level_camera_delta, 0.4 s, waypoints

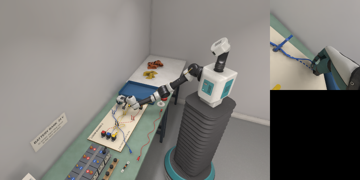R -179 1153 1365, -24 88 42, -82 -41 40, 0, tips 17 39 124, 17 55 125, 7 45 63, -10 43 56, -22 42 51. Base. Camera 1200, -1 58 81, 100 1 0

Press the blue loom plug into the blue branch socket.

R498500497501501500501t502529486i504473486m500500500r500500500l500500500 B500500499
